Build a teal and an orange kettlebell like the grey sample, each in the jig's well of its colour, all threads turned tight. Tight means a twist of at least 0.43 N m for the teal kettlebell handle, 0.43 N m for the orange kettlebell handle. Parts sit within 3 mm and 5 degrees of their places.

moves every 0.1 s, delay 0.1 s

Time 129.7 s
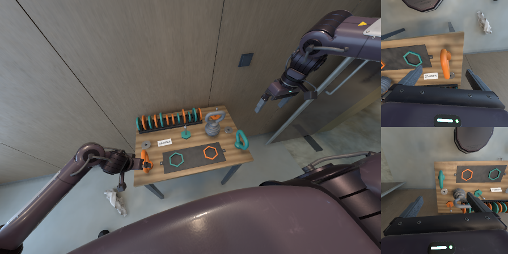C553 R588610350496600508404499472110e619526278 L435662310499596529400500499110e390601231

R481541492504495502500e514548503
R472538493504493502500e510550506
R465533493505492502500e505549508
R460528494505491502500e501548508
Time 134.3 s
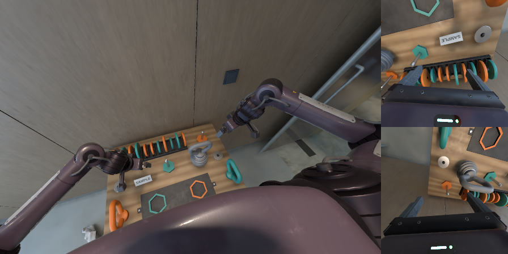C553 R548636346483596524418500443110e619569287 L435662310500596529400500499110e389600231

R493508506500500500460e492511509 L508502502500500500460e502500510
R487519517500500500460e485518517 L517504507500501499460e504499519
R482526525501499501460e480523520 L524505511500501499460e506499524
R480528529e477527519 L528506512e510501527
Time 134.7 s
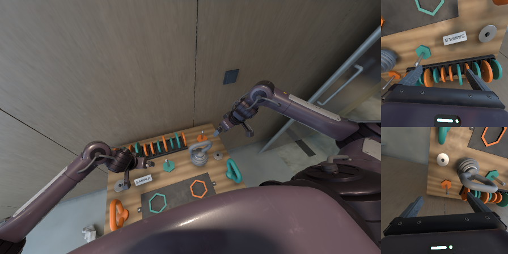C553 R543643353483596524418500442110e614576293 L441664313501596529400501500099e391600238

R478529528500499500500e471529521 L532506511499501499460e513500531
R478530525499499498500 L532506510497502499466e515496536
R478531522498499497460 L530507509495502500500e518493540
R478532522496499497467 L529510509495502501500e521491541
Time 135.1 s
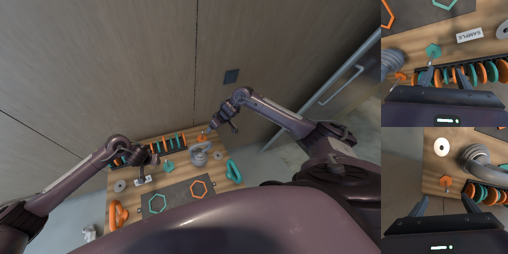C553 R532659366485597520420500441061e600587302 L457668318501597524400501503050e397599253

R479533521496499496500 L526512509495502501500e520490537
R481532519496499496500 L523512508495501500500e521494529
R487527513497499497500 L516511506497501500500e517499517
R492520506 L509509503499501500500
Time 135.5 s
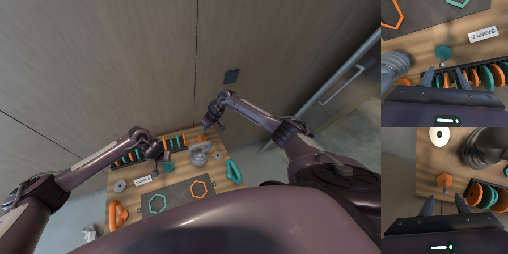C553 R526673374489598514421500439050e584593309 L466674322501598518400500505050e406596264

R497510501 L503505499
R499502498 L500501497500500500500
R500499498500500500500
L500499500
